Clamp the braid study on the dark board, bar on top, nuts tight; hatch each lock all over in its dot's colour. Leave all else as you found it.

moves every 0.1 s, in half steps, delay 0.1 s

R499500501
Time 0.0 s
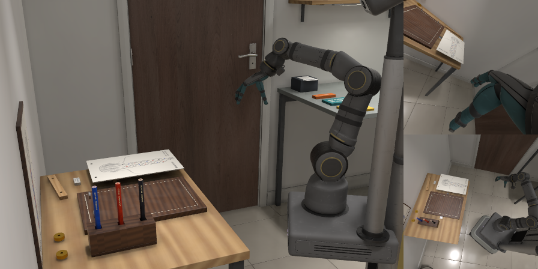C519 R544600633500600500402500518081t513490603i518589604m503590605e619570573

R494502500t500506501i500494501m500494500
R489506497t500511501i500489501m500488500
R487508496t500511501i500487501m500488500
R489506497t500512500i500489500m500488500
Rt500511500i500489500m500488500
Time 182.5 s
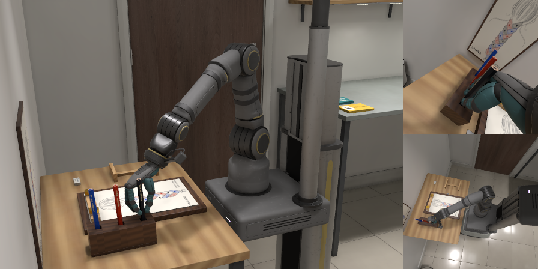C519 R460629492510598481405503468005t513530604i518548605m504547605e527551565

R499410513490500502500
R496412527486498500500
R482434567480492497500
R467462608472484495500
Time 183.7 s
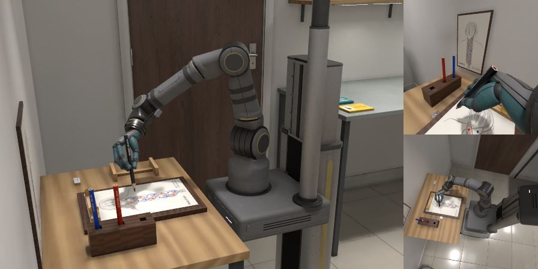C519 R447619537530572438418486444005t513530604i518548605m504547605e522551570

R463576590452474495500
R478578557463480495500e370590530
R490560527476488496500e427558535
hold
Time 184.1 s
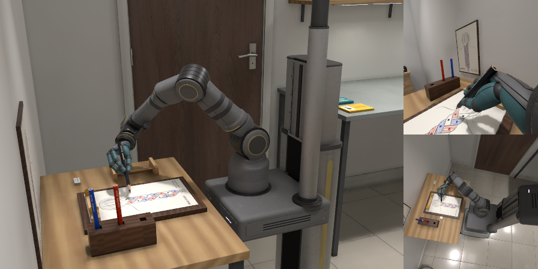C519 R441629551541555427426473439005t513530604i518548605m504547605e492567563

R500514503
hold
hold
hold
R497508503
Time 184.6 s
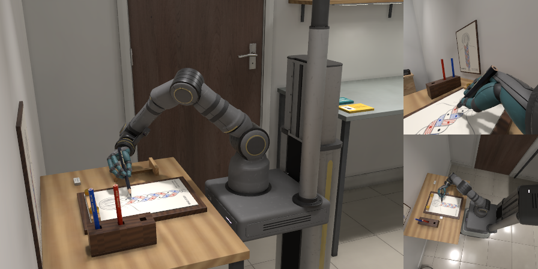C519 R441632551542552426427471438005t513530604i518548605m504547605e488570566

R496516507e489508511
R496520510e489508517
R499516510e493504521
R503512511e497502520
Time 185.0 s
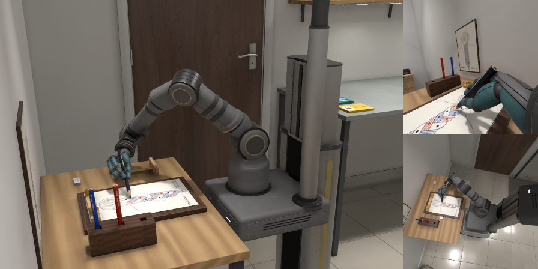C519 R440634552542552426427471438005t513530604i518548605m504547605e487571567

R504508510e499500518
hold
Rt501505499i499496499
hold
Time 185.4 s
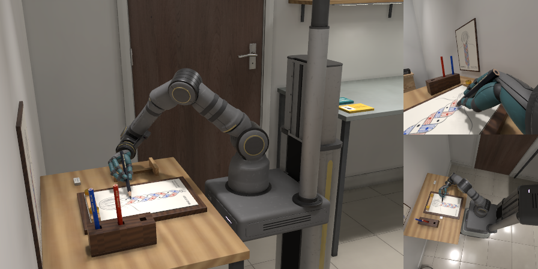C519 R441636554542552425427471438005t513530604i518548605m504547605e487571570

Rm500498499
Rt500506498
hold
R500502500
R499504501
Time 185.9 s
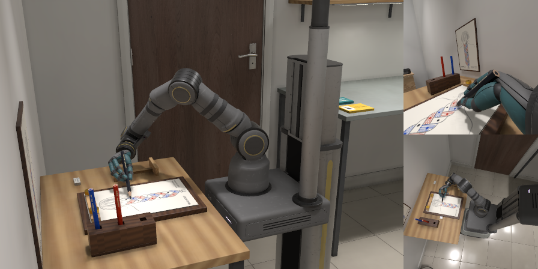C519 R441636554542552425427471438006t514529605i518548605m504547605e487571570

R490504504
R473504513e488512521
R465502516t500507498e485516527
R465502516t500508498i500495498
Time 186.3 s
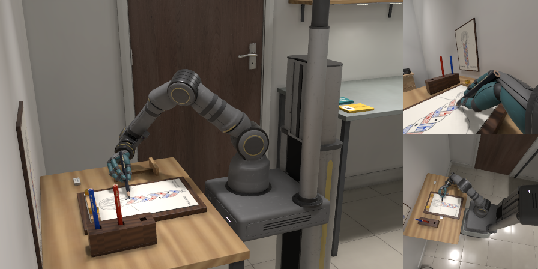C519 R439636554542552426427471438006t514529604i518548606m504546605e486572571

R483500506i500494498
R504500496t500507498i500495498
R524500487t499506498m500499500
R534500483t500507498
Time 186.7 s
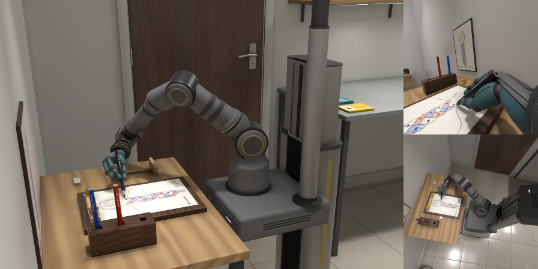C519 R437636556542551425427471438005t514529605i518548605m504547605e484573574

R531500483
R520500486
R500500494
R482500504
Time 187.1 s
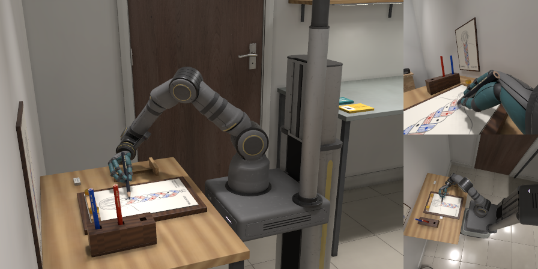C519 R441636553542552425427471439005t513530604i518548605m504547605e487570572

R468500513
R461500520t500506498i499496499
R463500517
R472500512
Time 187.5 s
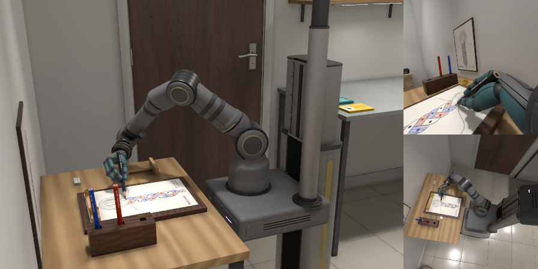C519 R437636555542552426427471438006t513530604i518548605m504547605e485572573

R492500500
R514500491
R532500484
R541500481
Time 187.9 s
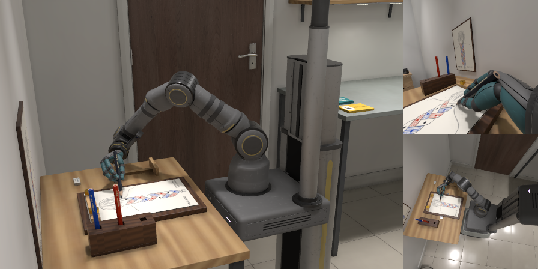C519 R435636555542552425427471439006t513530604i518548606m504547605e484574574

R537500483
hold
hold
hold
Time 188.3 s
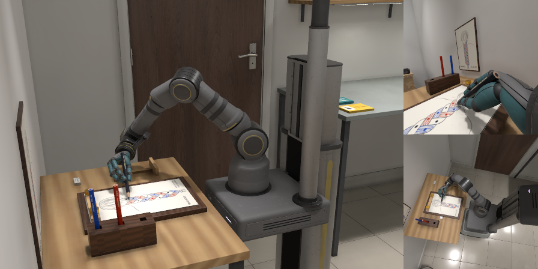C519 R441636553542552425427471439006t513530604i518548606m504547605e487570573

Ri499495498
hold
Rt500507498
R500502497m500498499
R496502496
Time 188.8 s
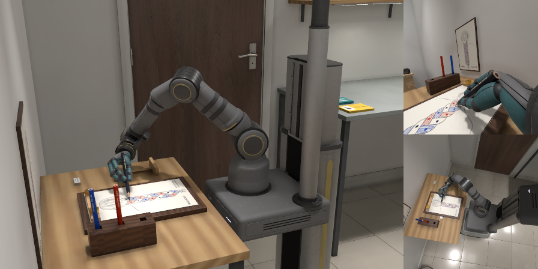C519 R441636553542552425427471439006t513530604i518549605m504547605e487570573

R484502502i500494498
R472502509t500508497
R461502517
R458500520
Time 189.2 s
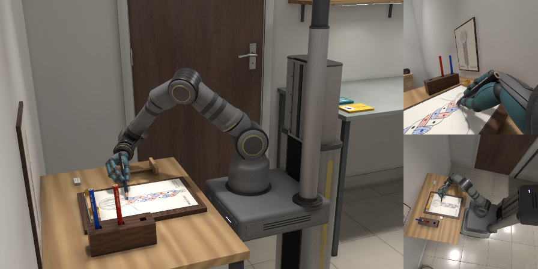C519 R438637553542552426427471438005t513530604i518548605m504547605e486571573

R466500515t500508498
R480500506
R504500496
R525500486t500506499i499496499m500499500
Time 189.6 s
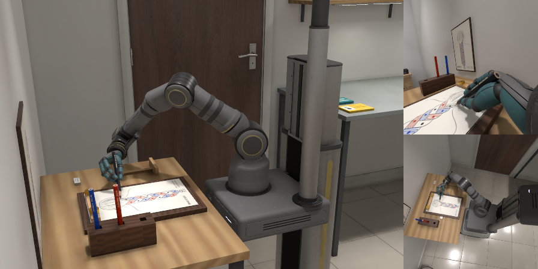C519 R434637555543551426427471438005t513530604i518548605m504547605e483575574

R539500480t500506498i499495499
R545500477t500507498i499494498m500498499
R532500481
R515500487m500497499
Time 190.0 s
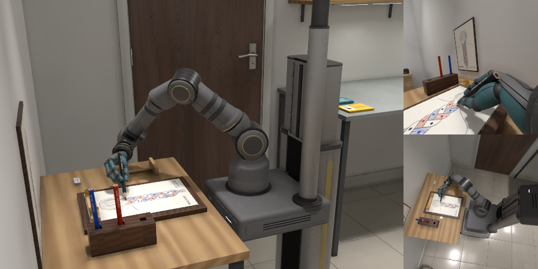C519 R439637552542552425426471439005t513530604i518549606m503547605e486571573

R490500499
R472500509e482520499
R459502519t500508497
R456500522
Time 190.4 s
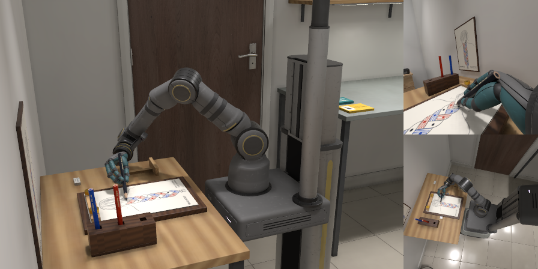C519 R438636552542552425427471438005t513530605i518548605m503546605e486571573

R465496513
R483488503
R535484495
R583482492
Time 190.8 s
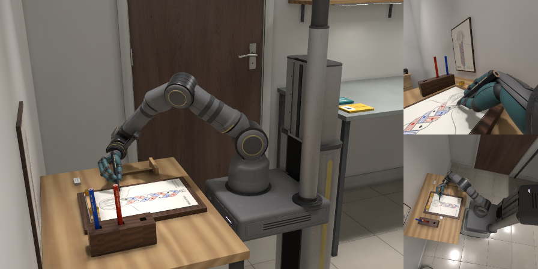C519 R433636554542552426427471438005t513530604i518549605m503546605e484575573

R600492494
R586502498
R551508499
hold
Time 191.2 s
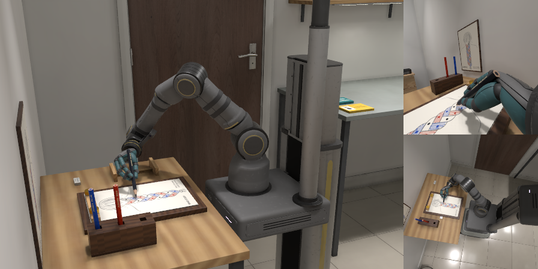C519 R447635553542552425426471439005t513530604i518549605m503546605e490567573

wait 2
R500500500
hold
R501502501
R504506504
R507508507
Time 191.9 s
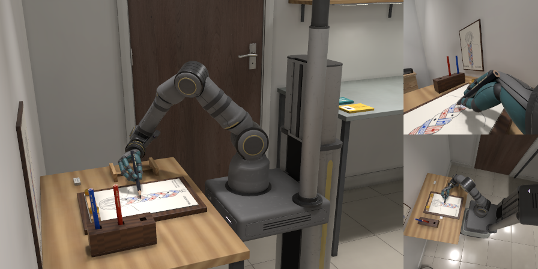C519 R449635553542552426427471438005t513530604i518549605m503546605e491566573

R506508506
R499504496
R490502479
R483500469
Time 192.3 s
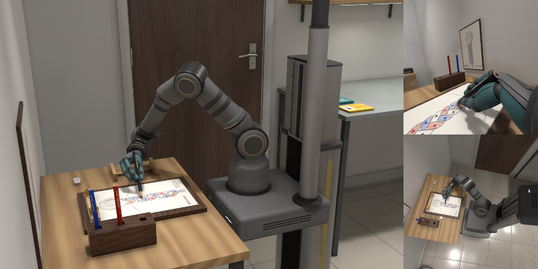C519 R450636554542552425427471439005t513530604i518549605m503546605e491567573

R481500468
R487500485
R500502506
R510502524
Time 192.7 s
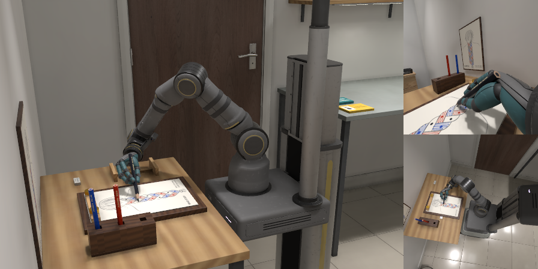C519 R447636550542552426427471438005t513530604i518548605m503546605e491567572

R517500534500500500500
R513500532
R506500523
R496500504
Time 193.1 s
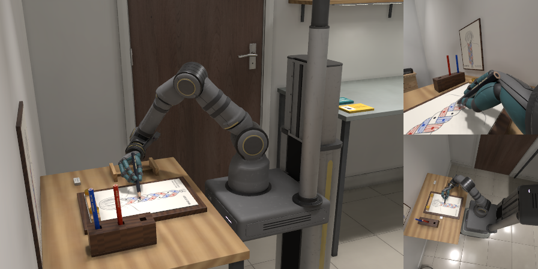C519 R449637554542552425427471439004t513530604i518549606m503546605e491567573

R489500486
R483500469e497504483
R480500461
R483500463
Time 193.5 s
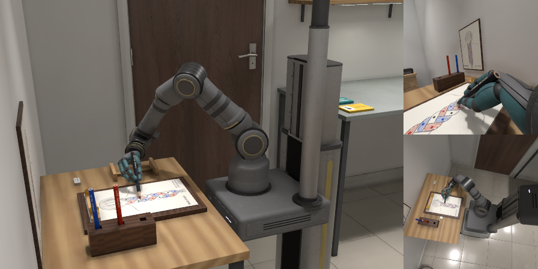C519 R448637553542551425427471438004t513530604i518549606m503545605e490567573

R484500476
R494500494
R504500516
R513500532
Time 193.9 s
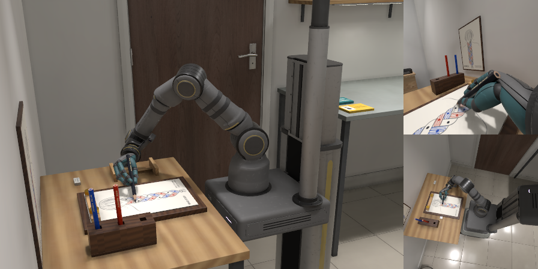C519 R446637549543552426427471438004t513530604i518549606m503545605e490568571

R520500542
R516500538
R507500527
R496500507
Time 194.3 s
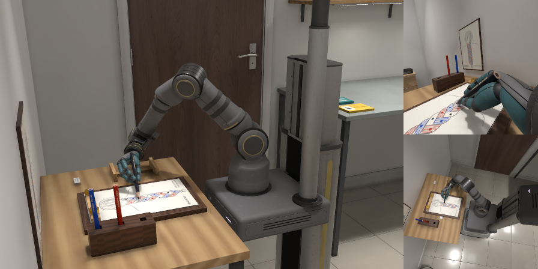C519 R448637554542551425427471438004t513530604i518549606m503546605e490567573

R487500485
R481500468
R478500456t500507498i499492497m501500500
R480500461
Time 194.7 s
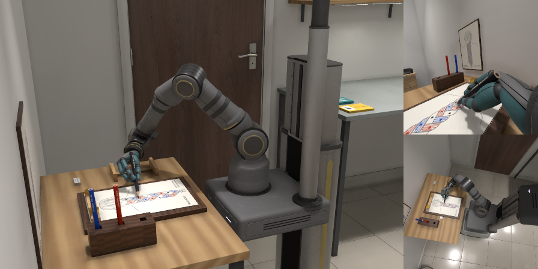C519 R447637554542551425427471438004t513530604i518549606m503545605e490568573

R484500473
R494500494
R506500517
R516500535t499505499i500495498m500501500
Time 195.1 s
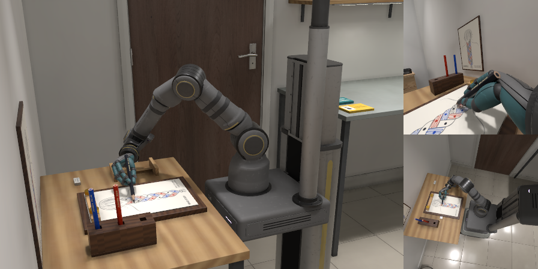C519 R444637548543552426427471438005t513530604i518549605m504545605e489568571

R522498546
R518498542
R509500528t500504499i499494498
R497500506
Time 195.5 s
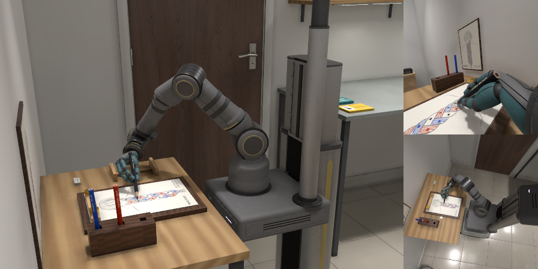C519 R447637554542552425427471438005t512530604i519549605m504546605e490568573

R486500483
R478500465
R475500454
R478496456t501505498i499494498
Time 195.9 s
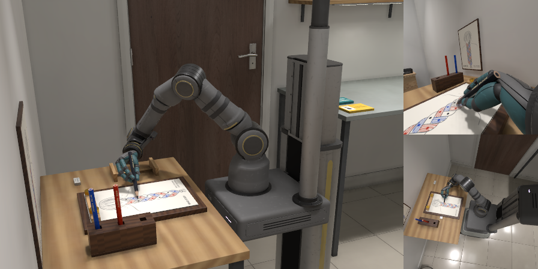C519 R446637554543552426427471438005t512530604i518549605m504546605e489568573

R484492468
R508486497e511490491
R549482536i499493498
R576488560t501506499
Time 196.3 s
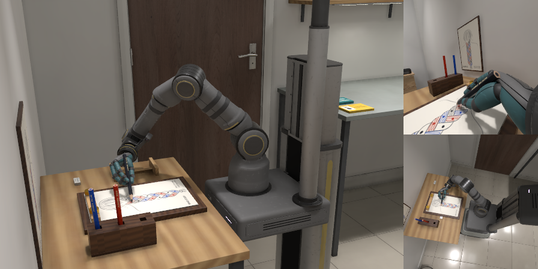C519 R443636548543552426427471438005t513530604i518549605m504546605e490568571

R574498561
R554506545t501507498m500499500
hold
hold
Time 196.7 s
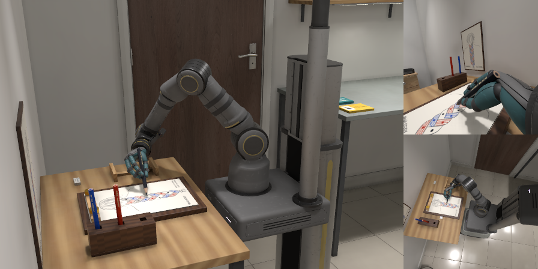C519 R454635557542552425427471439005t513530605i518548605m503547605e493564574

hold
hold
hold
R493492496
R484486487
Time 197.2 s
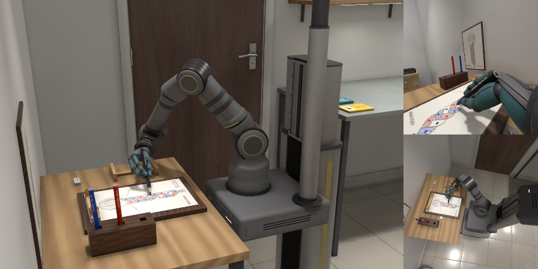C519 R456635558542552426427471438005t513530604i518548605m503546605e493564574

R469484475
R457490464
R447494457
R446500455
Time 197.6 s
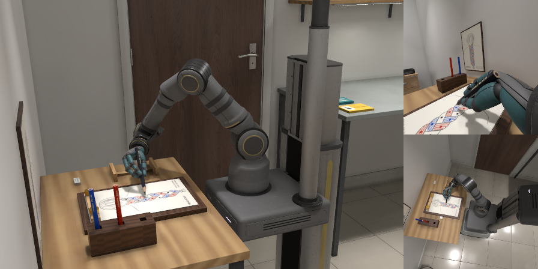C519 R451633554543552426427471438005t513530604i518548605m503546605e494564573

R454508464
R467514474t502508498i499493497
R483514486
hold
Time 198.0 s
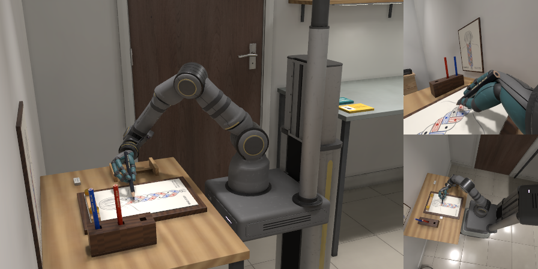C519 R444635548543552426427471438005t513530604i518548605m503546605e491567571

hold
hold
R501506504
R504510507
R504510507
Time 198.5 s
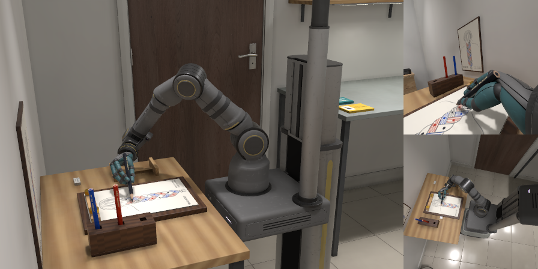C519 R444635548542552426427471438005t513530605i518548605m503546605e490568571

R503506506
R503502508
R506500514t501505498i499495498m501500500
R507500518
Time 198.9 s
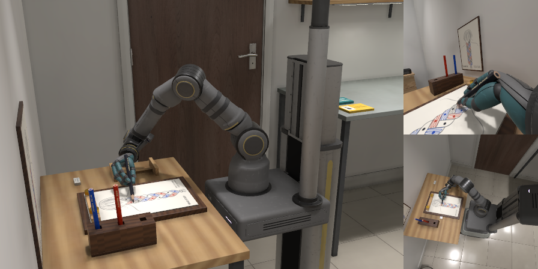C519 R444637549542551425427471438005t513530604i518549605m503546605e489568571

R509500520
R504500516
R503498508
R497494500
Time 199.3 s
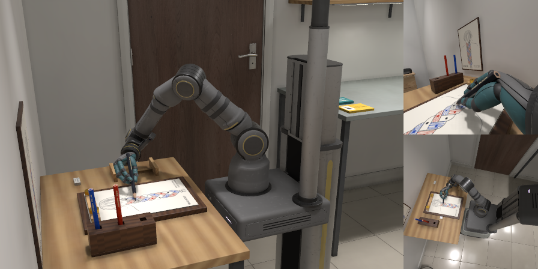C519 R445637552542552425427471438005t514530604i518549605m504546605e489568572

R501488499
R528484514e517484497
R557484533
R566492539
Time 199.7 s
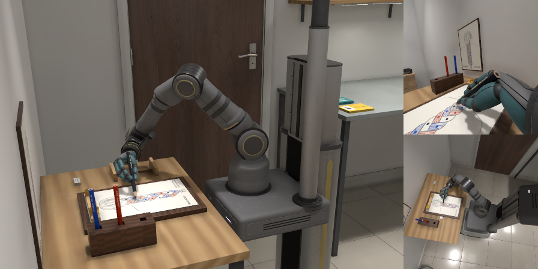C519 R446635552542552426427471438005t514530604i518549605m504546605e490567572

R553502535
R531506519t500506498i499493498m499500500
hold
hold
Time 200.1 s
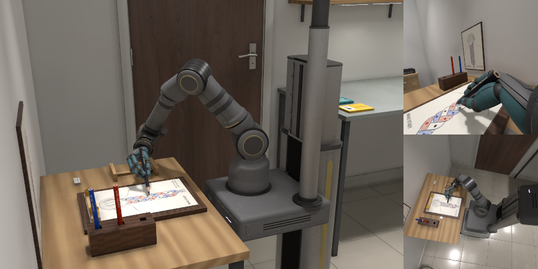C519 R455635558542552425427471439005t514530604i518549605m504546605e493564574

Rt501507498
hold
hold
R501506504t501505499
R504510507
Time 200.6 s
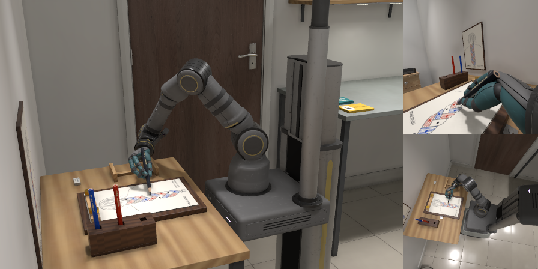C519 R456635558542552426427471438005t513530604i518549605m503546605e493564574

R506510508i500494498
R502506507
R486502511
R470502516
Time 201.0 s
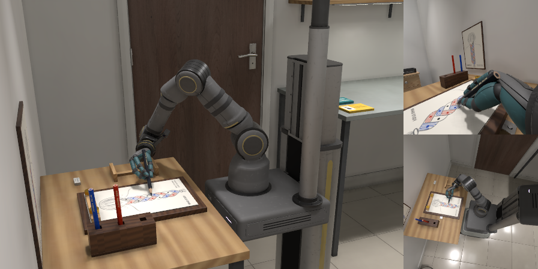C519 R456637559542551425427471438005t513530604i518548605m503546605e492565574

R465500516
R470500510
R492500500t500503499i499496499m501499500e504498513
R513500493e514488511
